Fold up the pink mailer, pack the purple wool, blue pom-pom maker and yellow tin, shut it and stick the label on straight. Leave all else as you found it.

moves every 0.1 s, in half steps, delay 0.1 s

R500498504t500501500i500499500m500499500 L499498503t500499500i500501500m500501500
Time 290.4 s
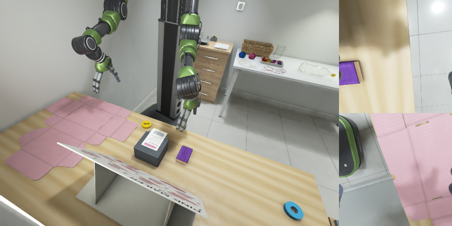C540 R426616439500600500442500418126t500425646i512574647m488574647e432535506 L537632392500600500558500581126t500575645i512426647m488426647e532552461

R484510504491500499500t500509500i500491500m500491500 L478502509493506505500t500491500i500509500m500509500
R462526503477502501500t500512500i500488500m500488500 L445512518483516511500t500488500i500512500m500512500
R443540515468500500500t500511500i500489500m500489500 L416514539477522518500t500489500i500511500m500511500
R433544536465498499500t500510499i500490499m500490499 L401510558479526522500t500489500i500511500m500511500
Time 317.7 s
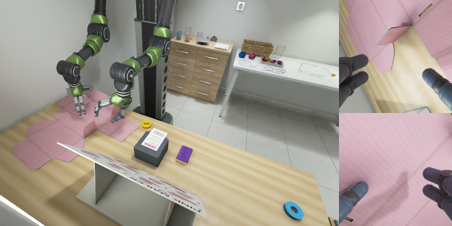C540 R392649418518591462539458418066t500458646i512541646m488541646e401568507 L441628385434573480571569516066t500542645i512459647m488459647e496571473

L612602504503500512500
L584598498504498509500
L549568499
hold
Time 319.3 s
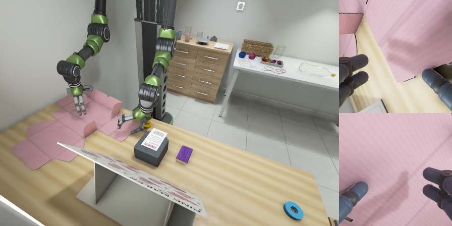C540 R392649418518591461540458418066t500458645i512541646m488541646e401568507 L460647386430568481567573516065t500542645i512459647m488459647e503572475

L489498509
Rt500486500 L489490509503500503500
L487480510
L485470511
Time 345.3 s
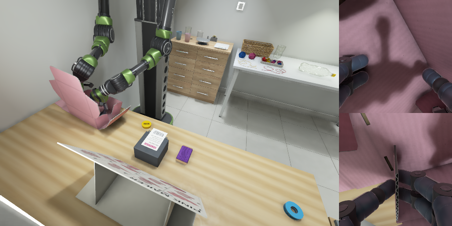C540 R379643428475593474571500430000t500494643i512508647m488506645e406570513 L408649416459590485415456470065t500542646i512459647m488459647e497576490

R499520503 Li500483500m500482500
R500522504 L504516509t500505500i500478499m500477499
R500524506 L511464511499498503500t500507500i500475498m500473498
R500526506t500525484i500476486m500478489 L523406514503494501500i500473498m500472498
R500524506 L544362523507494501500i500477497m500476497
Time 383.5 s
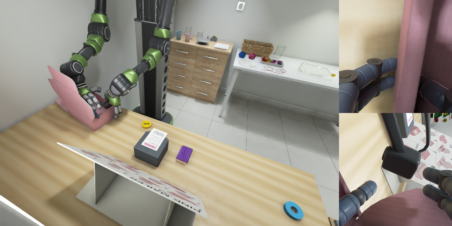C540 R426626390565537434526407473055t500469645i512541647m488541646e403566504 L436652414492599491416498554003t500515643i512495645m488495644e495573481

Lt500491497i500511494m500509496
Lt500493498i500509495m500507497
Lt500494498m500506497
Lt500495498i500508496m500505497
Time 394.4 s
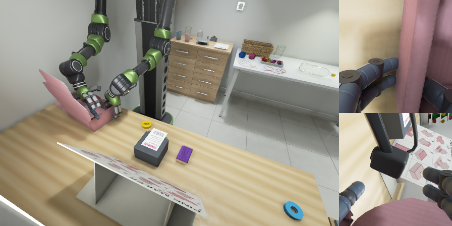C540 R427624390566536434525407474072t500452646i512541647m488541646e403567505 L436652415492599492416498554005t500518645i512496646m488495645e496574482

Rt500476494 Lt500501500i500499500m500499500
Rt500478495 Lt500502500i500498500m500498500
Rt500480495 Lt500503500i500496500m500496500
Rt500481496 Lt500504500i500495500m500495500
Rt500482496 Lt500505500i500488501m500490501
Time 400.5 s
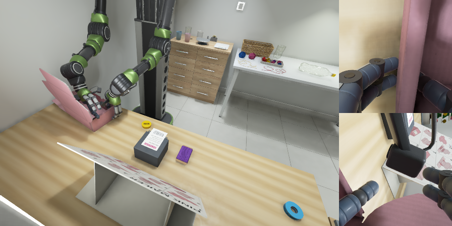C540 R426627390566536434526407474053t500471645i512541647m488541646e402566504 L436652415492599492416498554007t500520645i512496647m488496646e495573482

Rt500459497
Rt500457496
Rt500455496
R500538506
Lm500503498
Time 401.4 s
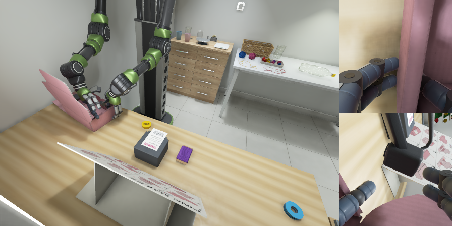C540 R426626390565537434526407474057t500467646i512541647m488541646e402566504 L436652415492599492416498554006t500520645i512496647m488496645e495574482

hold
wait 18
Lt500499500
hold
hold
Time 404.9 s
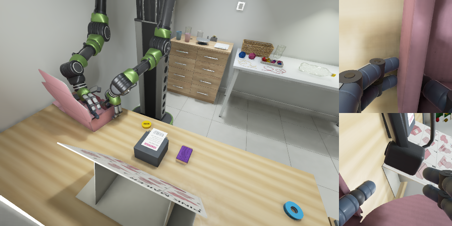C540 R426627390565538434527407473057t500467646i512541647m488541646e402566504 L436652415492599492416498554007t500520645i512497647m488496645e495574482

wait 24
Li500506497m500503499
R503536507495496493500 Lt500496499i500508496m500505498
R500510511495490493500 Lt500494498i500509495m500506497
R498484512495488493500 Lt500493498
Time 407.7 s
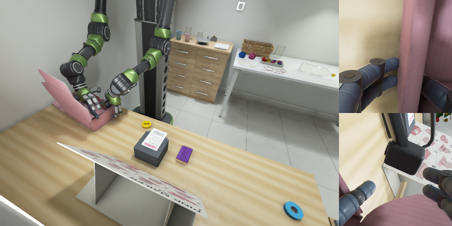C540 R426627390565538434527407474057t500467646i512541647m488541646e402566504 L436652415492599492416498554006t500520645i512497646m488497645e495574482

R498464512498488496500 Lm500505498
R485452521503496503500 Li500508497
R462450539511510511500t500480495 Li500506498
R442452554518520517500t500494498 L506500500i500504499
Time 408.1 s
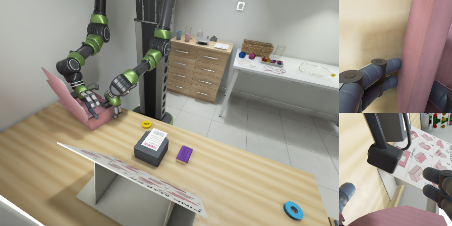C540 R426622390568538438528408474087t500436644i512541647m488541646e402567505 L436652414492599493416497554005t500521645i512500645m488497644e496574482

R430464566518524518500t500504500 L519502494
R427476569517522515500t500519503 L539502484
R427488569514520514500t500525503 L563502470
R436492561513518510500t500521503 L583502460
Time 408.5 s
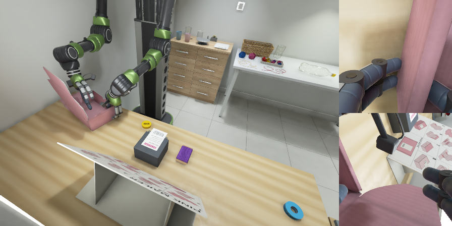C540 R416616399558549435533413463088t500436643i512541647m488541646e402571515 L438652414492599492416498554005t500520645i512499646m488497645e496574482

R459496543509512507500t500513501 L595502452
L599502453
R493500509 L599502453
L594502455
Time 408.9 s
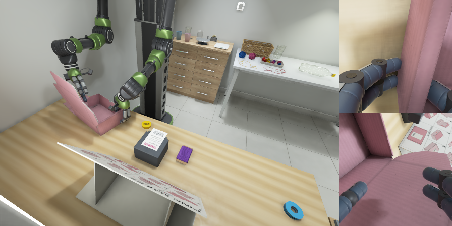C540 R408615407550556434533417455067t500457645i512541647m488541646e402573521 L451652407492599492416497554005t500520645i512499646m488497645e499574480

L580502463
L560502471
L534502484
hold
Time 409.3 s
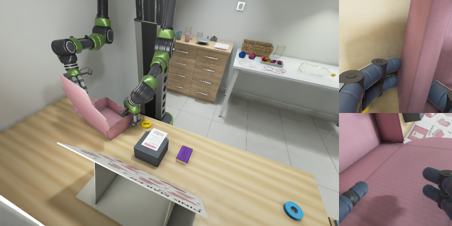C540 R407615407550556434533417455066t500458645i512541647m488541646e402573521 L465652400492599492416497554005t500520645i512499646m488498645e502573476

hold
hold
L501502502
L501498502500500500500
hold
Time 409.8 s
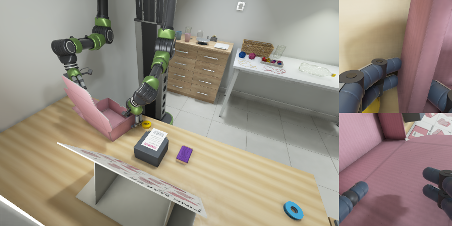C540 R407615407550556434533417455066t500458645i512541647m488541646e402573521 L467652399492599492416498554005t500521645i512499646m488498645e503572475

hold
R501498502
hold
Lt500496499i500502499m500503499
Lt500501500i500499500m500499500
Lt500502500i500498500m500498500
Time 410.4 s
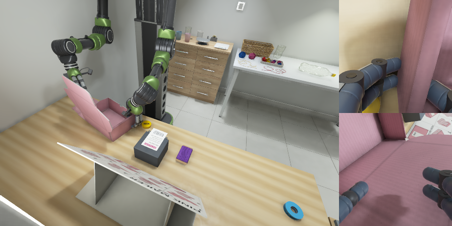C540 R407615407550556434533417455066t500458645i512541647m488541646e402573521 L467652399492599493416497554005t500521645i512499646m488497645e503572475

Lt500503500i500497500m500497500
Lt500504500i500496500m500496500
hold
hold
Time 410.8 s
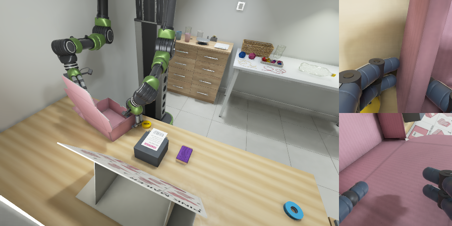C540 R407615407550556434533417455066t500458645i512541647m488541646e402573521 L467652399492599493416497554012t500524645i512496646m488494645e503572475

hold
L499498503
L495494504
L495492504499500498500
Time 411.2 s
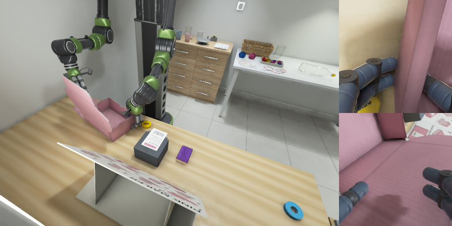C540 R407615407550556434533417455066t500458645i512541647m488541646e402573521 L467652399492599493416497554016t500526645i512494646m488492645e503572475

L495494504
hold
hold
Lt500499499i500501499m500501499
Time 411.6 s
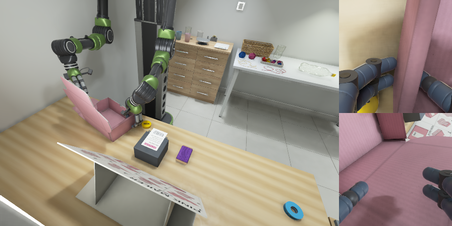C540 R407615407550556434533417455066t500458645i512541647m488541646e402573521 L466651399493599492416498554017t500527645i512493646m488492645e502573476

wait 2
Lm500502500
L502498504t500498500i500502500
Lt500499500i500501500m500498501
Lt500496500i500503499m500501500
Lt500496499
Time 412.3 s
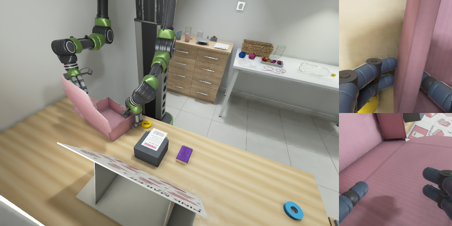C540 R407615407550556434533417455066t500458645i512541647m488541646e402573521 L466651400493599492416498554017t500526645i512493646m488491645e502573476

Lm500501500
Lt500499500
Li500501500
R507500495 Li500502499
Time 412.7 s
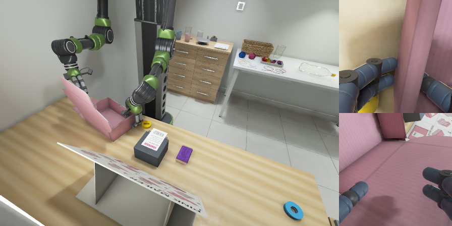C540 R407615407550556434533417455066t500458645i512541647m488541646e402573521 L466651400493599492416498554014t500524645i512494646m488492645e502573476

R535506470494494496500 Lt500495499i500505498m500503499
R570512443488490492500 Lt500493498i500506497m500504498
R598516423484486487500 Li500506498
R611518418483488485500 Lt500495499i500506498m500503499
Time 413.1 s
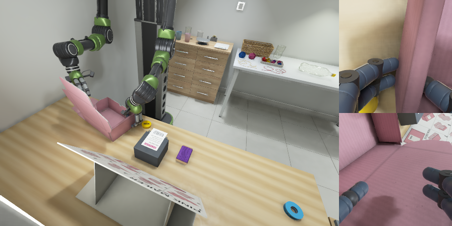C540 R413616402553552434533415459066t500458645i512541647m488541646e402573518 L466651400493599492416498554009t500521644i512496645m488494644e502573476

R619514421483488485500
R624512428483490485500 Lm500502500
R629508434483490485500 Lt500496499m500503500
R628508439484492487500
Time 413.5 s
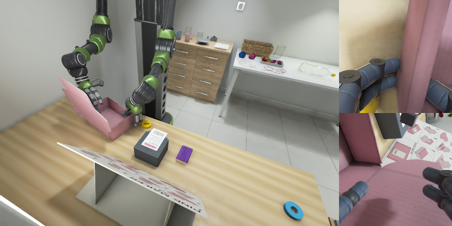C540 R432618389562542433528409469066t500458645i512541647m488541646e405568508 L466651400493599492416498554006t500520644i512498645m488496644e502573476

R619512438489494489500 Li500505499
R603518440493498494500 Lt500495499m500503499
R572522455
R543526474 Lm500503499
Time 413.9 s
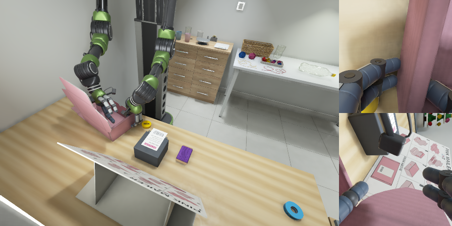C540 R451621378566534433524406475066t500458645i512541647m488541646e411562496 L466651400493599492416498554006t500520644i512498646m488496645e502573476

R518528491 Lt500494498i500505498
R504528500 Lm500504498
R497530508
R496532510
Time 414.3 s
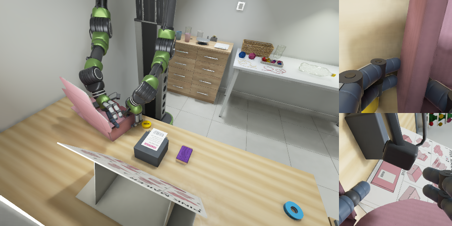C540 R454625376566534433524406476062t500462645i512541647m488541646e413556489 L466651400493599492416498554006t500520644i512498646m488497645e502573476

R494540511t500494501
R494544511t500489501
R494540511t500483501
Rt500476502
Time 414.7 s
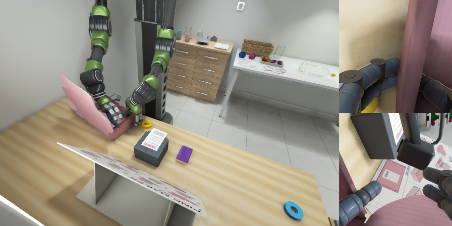C540 R454628376565534432524406475048t500476643i512541647m488541646e414554487 L466651400493599492416498554006t500520644i512498646m488497645e502572476

Rt500471502
Rt500467502
Rt500463501
Rt500459500
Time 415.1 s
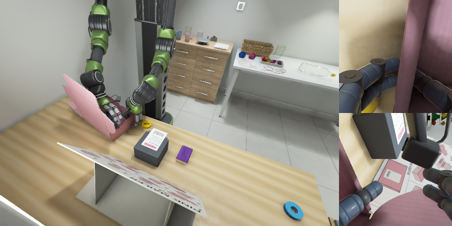C540 R454629376565535432524406475048t500476643i512541647m488541646e414553485 L466651400493599492416498554006t500520644i512498646m488497645e502572476

Rt500456498
Rt500454497
Rt500454496
Rt500454496
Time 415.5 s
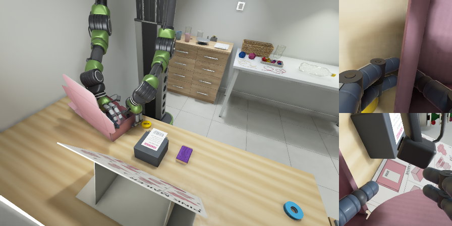C540 R454628376565535432524406475053t500470644i512541647m488541646e414553485 L466651400493599492416498554006t500520644i512497646m488497645e502572475

hold
hold
Rt500457496
hold
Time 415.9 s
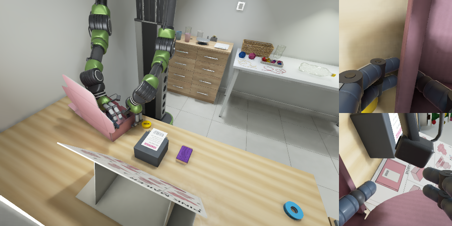C540 R454627376565535432524406475056t500468645i512541647m488541646e414553485 L466651400493599492416498554006t500520644i512497646m488497645e502572475

hold
hold
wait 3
Lt500495499i500507497m500505498
hold
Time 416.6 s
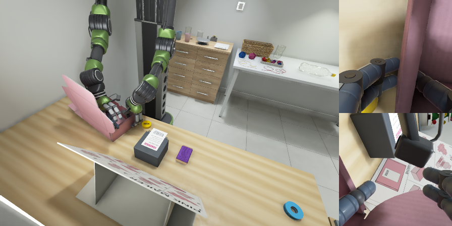C540 R454627376564535432525407474057t500467645i512541647m488541646e414553485 L466651400493599492416498554006t500520644i512497646m488497645e502572475

hold
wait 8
Lm500506497
hold
hold
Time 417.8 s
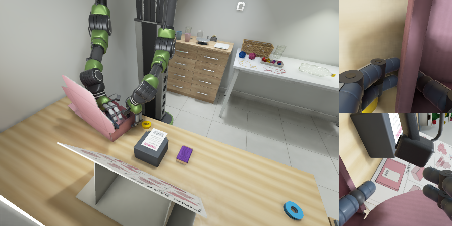C540 R454627376564535432525407475057t500467645i512541647m488541646e414553485 L466651400493599492416498554006t500520645i512498646m488497645e502572475

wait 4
R494536518
R491536519
R488538522
R488540522
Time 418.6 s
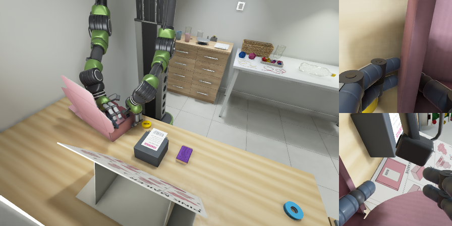C540 R453627376564536432525407475057t500467645i512541647m488541646e414554486 L466651400493599492416498554006t500520645i512498646m488497645e502572475

R489542522
R491544519t500459495
R491544519
R491546519
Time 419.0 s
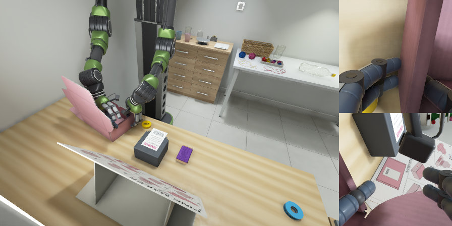C540 R452627377565535432524406475057t500467645i512541647m488541646e413555487 L466651400493599492416498554006t500521645i512499646m488498644e502572475

hold
hold
hold
hold
hold
hold
hold
Lt500492498m500504498
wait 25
Lt500494498i500503499m500503499
Lt500498500i500501500m500501500
Lt500501500i500499500m500499500
Lt500502500i500498500m500498500
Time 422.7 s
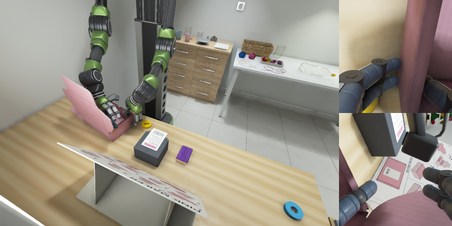C540 R452628377565534432524406476055t500469645i512541647m488541646e413555487 L466651400493599492416498554006t500521646i512498647m488498645e502572475

Lt500503500i500497500m500497500
Lt500504500i500495500m500495500
Lt500504500i500487500m500488501
Lt500501499i500486500m500488501
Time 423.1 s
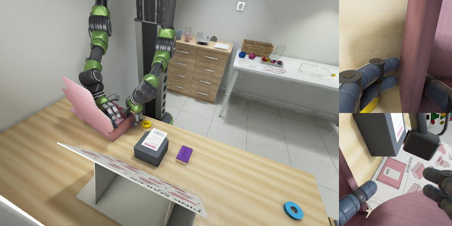C540 R452628377565534432524406476055t500469645i512541647m488541646e413555487 L466650400493599492416498554013t500525646i512495647m488495645e502573476

Lt500497499
Lt500495500m500495501
Lt500494500m500497501
hold
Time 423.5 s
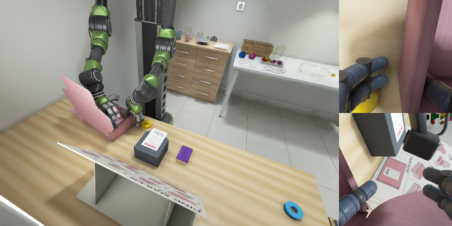C540 R452628377565534432524406476055t500469645i512541647m488541646e413555487 L466650400493599492416498554024t500524645i512482646m488483646e502573476

hold
Lt500497500
R492540518 Lt500497500
R495526515 Lt500496500
R499510513
R500496511 Lt500496499
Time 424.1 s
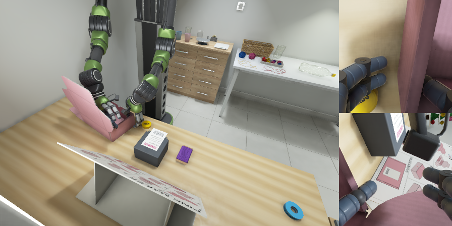C540 R452627377565534432524406476055t500468645i512541647m488541646e413555487 L466651400493599492416498554022t500521646i512482647m488482647e502573476

R501486508
R501484508 Lt500495498
R500484511t500471494
R500492511t500478495
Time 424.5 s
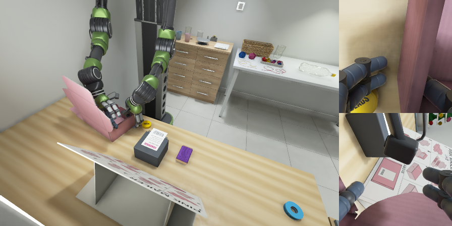C540 R453624376565534432524406476074t500449646i512541647m488541646e413557490 L466651400493599493416498554022t500521646i512482647m488482647e502573476

Rt500485496
Rt500492498
R497506510t500496499
Rt500500499
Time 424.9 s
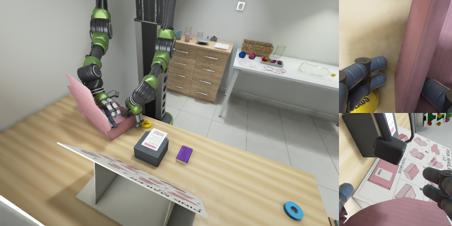C540 R453622376565534432524406476084t500440644i512541647m488541646e413558492 L466651400493599492416498554020t500519645i512482647m488482647e502573476

Rt500503500
Rt500505501 Lt500498500
Rt500507501
Rt500508501 Lt500499500
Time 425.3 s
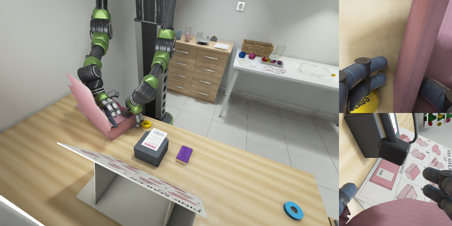C540 R453622377565534433524406476079t500444644i512541647m488541646e413559492 L466651400493599492416498554019t500518645i512482647m488482647e502573476

Rt500510501 Lt500501500
Rt500508500 Lt500502500
Rt500506500 Lt500503500i500499500m500499500
R498488501503506501500 Lt500507500i500495500m500494500
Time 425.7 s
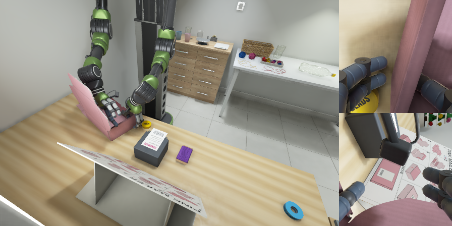C540 R453623377565534433524406475069t500455646i512541647m488541646e413559492 L466651400493599492416498554019t500518645i512482647m488482647e502573476

R493474499506516504500
R479462513513526510500 Li500496500
R459456536519530516500
R443462560522530517500 L498484501t500503500i500496500m500497500
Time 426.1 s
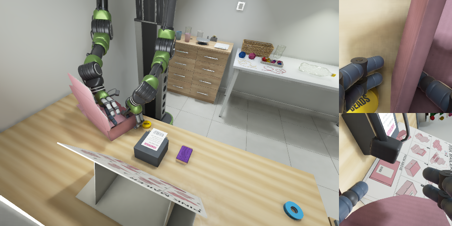C540 R452620377561537430524407471066t500457645i512541647m488541646e413560495 L466651400493599492416498554030t500524645i512477647m488477647e502573476

R435472574519526516500 L496462500t500502500i500498500m500498500
R437482578518522512500 L495430498t500510500i500490500m500490500
R438488580515520511500 L495404498t500516500i500484500m500484500
R431496591514520507500 L482404494487520501500
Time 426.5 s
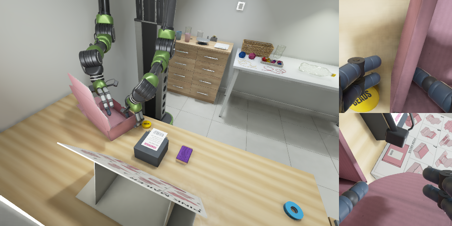C540 R443615387546550427527414457066t500458645i512541647m488541646e412567506 L466647399493599492416498554038t500528645i512473647m488473647e503573477

R423504607510520504500 L462422492471548503500t500508500
R418512622509522501500 L450438488457572505500
R418516633508524499500 L449442486448586506500
R420522637507528497500 L456436488446590505500
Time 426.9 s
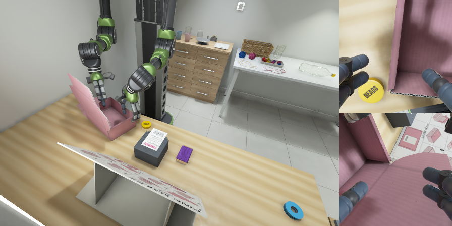C540 R431615402536557426524418448066t500458645i512541647m488541646e409573521 L461633397489598482428504569065t500542645i512460647m488459647e502574479

R422530636508532499500 L463432489446592505500
R418540627508536499500 L469426487446592505500
R412550618509536501500 L470422480442590506500
R406560608510532503500 L470420480440588507500
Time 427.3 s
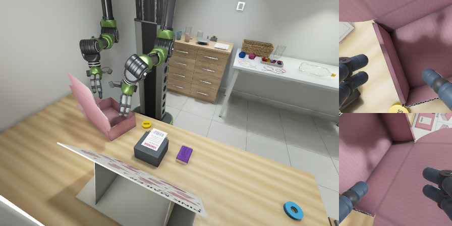C540 R418620423524560424514420442066t500458645i512541647m488541646e407577542 L455623395472589464468527591065t500542645i512459647m488459647e501574481

R400568599510528504500 L469422482440588505500
R398574594510522504500 L473430492442590502500
R397578592509518505500 L475440502445592497500
R399582591509512505500 L479458513451594492500
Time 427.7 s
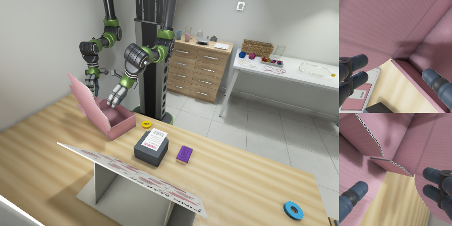C540 R402630439511564424505424436066t500458645i512541647m488541646e408577556 L449610391449574456510556582065t500542645i512459647m488459647e502574482

R404584593507510506500 L481476523458596487500
R427568575507506506500 L482502535467600483500
R457542548 L484528545478602479500
L479562550486602476500
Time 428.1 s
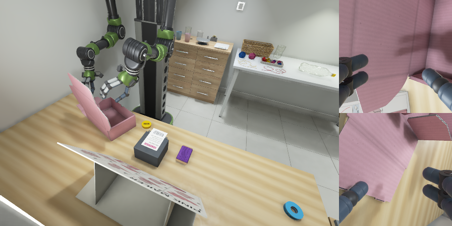C540 R387643453505567426503426433066t500458645i512541647m488541646e412576563 L446605394433568470549571550065t500542645i512459647m488459647e501574482

L473592546492602475500
L460620534492596475500
L448640521486588477500
L437648515483576481500
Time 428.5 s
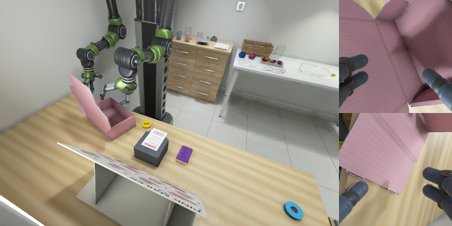C540 R385645456504568427504427432066t500458645i512541647m488541646e413576564 L442618402434575503575565510066t500542645i512459647m488459647e497573478

L431652517481568484500
L445630518485548489500
L467598514489528494500
L486566508
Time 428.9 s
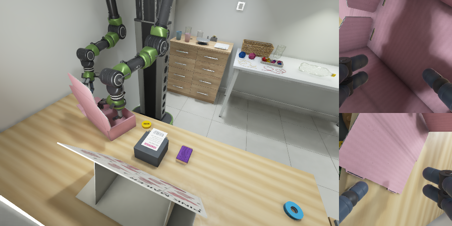C540 R384645456504568427504427432066t500458645i512541647m488541646e413576564 L432641404447582520578557474066t500542645i512459647m488459647e490569472

L497544503
L501530502498500501500
R500500500 Lt500505501
Lt500508502
